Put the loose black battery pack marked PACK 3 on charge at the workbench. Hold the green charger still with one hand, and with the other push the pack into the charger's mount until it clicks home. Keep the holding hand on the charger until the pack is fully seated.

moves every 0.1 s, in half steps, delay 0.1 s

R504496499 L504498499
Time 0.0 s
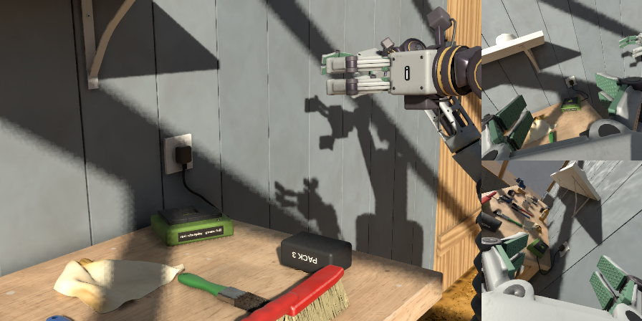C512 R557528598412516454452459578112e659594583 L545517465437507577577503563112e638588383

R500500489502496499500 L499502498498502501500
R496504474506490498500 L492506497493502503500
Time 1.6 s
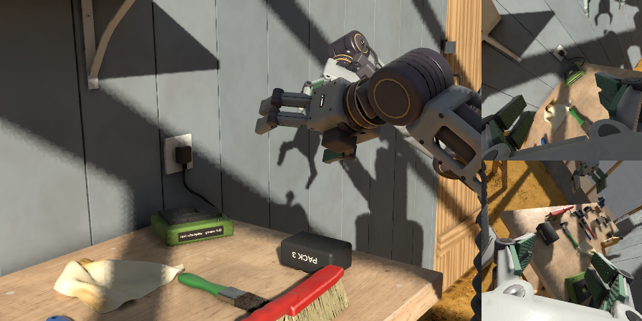C512 R543546541473558423408460503096e632577609 L520540462450539577583547530112e621573373

R485518424513470490500e412470501 L469526493480508508500
R484518427514472492500e410474486 L472526494480508508500
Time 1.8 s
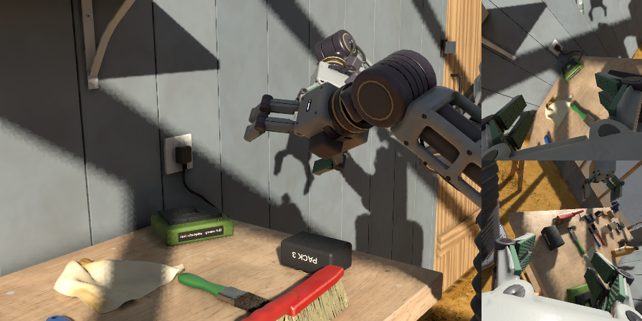C512 R542548534481562424407463493096e628575609 L517542461451542576583550526112e619572373

R484518427514472492500e409488461 L471524492480508508500
R484518422514470492500e407490445 L469526493480508508500
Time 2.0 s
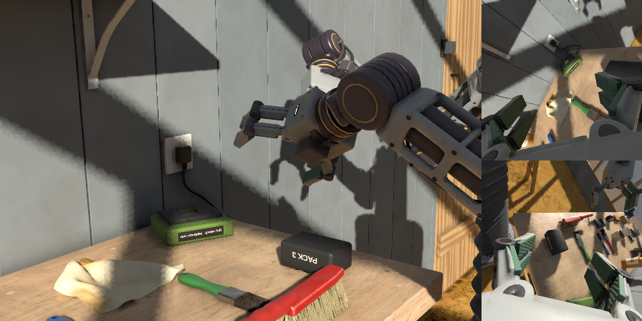C512 R539551524494568427408469478096e613572606 L513546461452548574581556517112e615570373

R483522421516470491500e410486441 L469528493478508509500
R482526423516470491500e415482439 L469528493478508509500
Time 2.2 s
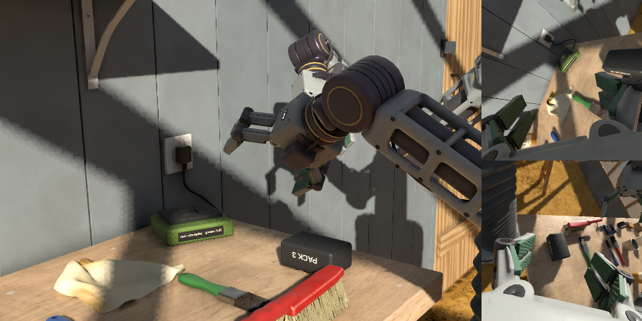C512 R537554516506572431410474465096e604571599 L509550460453552571580559509112e613568374

R483532425516470491500e422482434 L469528493477508507500
R484536429516468491500e431482431 L467528492477508507500
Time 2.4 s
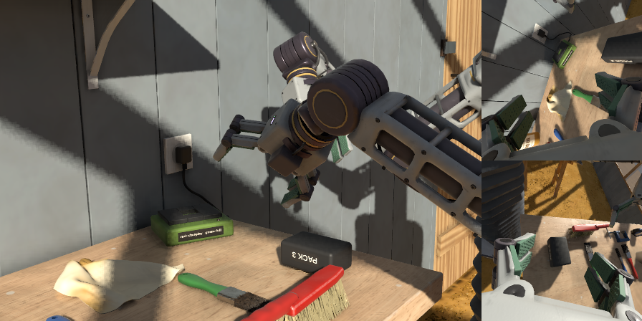C512 R535557509514575435413478456096e599570596 L506552459453556569579561503112e611567374

R486542432514468492500e437476439 L467528494478508509500
R488552438514470492500e441458461 L470528495478508509500
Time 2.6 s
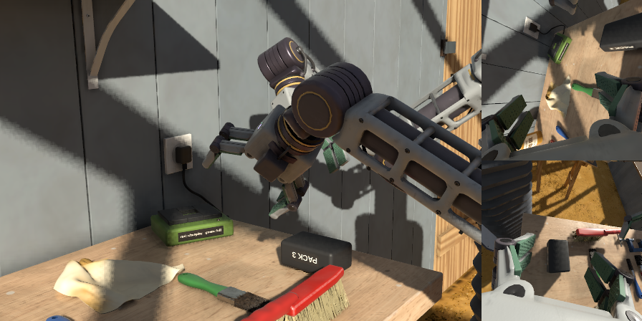C512 R533563500527578444420486442096e588566585 L501557458454561564576564493112e607564376

R491558452514472492500e449448480 L472526494480508508500
R495558472513476495500e458450487 L472520494481508507500
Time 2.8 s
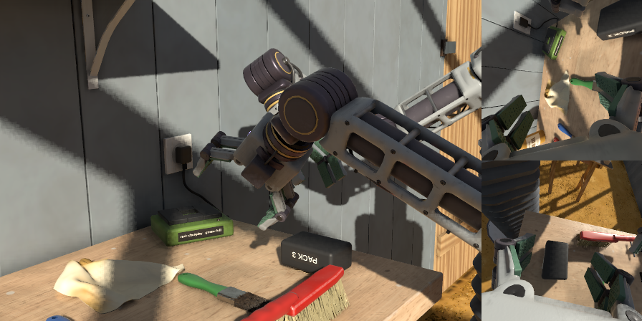C512 R532570494536580453427492432096e582560583 L497560458454565561574566486112e605563377

R499554487511480496500e469458493 L477520496483506507500
R501542497507484495500e477466496 L484514498489504504500
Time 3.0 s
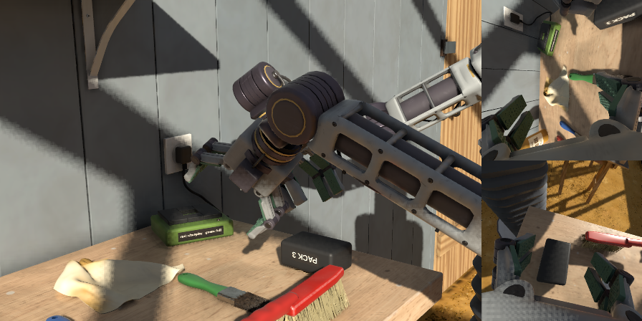C512 R531575492540582458432496427096e580558582 L495562457454567559573566481112e603562377

R503526503506490498500e484476498 L491506499493502503500
Re493488499
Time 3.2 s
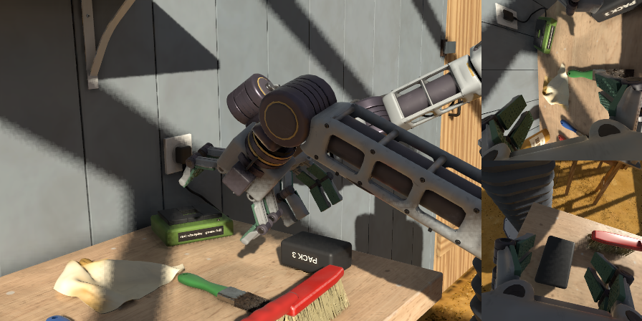C512 R531580492544582464436500423096e577553582 L493564457454569556571566477112e602561379

R503498501
hold
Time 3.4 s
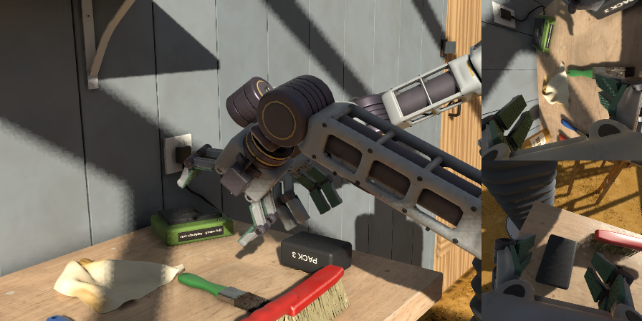C512 R531580493544582464436500423096e577553582 L493564457454569556571566476112e602561379

hold
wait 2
R504496500 L504494500
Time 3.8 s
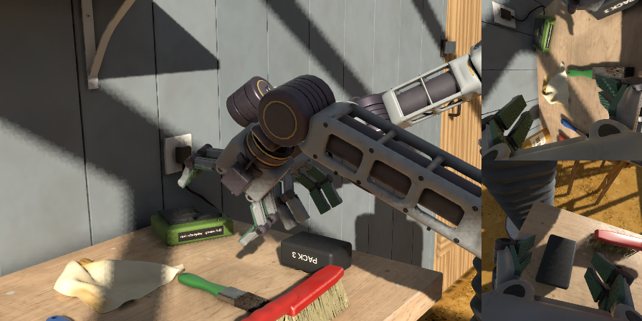C512 R531580493544582464436500423096e577553583 L493564457454569556571566477112e602561379

R504494500
hold
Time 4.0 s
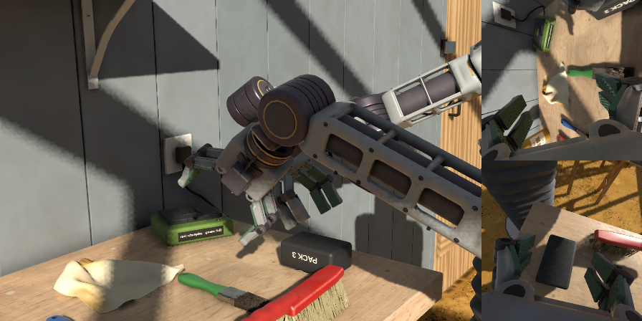C512 R532580493544582464436500423096e577553583 L493564457454569556571566477112e602561378

hold
hold
R500522500
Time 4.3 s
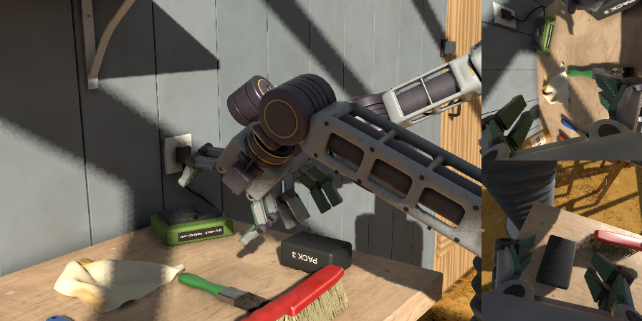C512 R532580493544582464436500423096e577553583 L493564457454569556571566477112e602561378

R502546499
R507558497499502498500
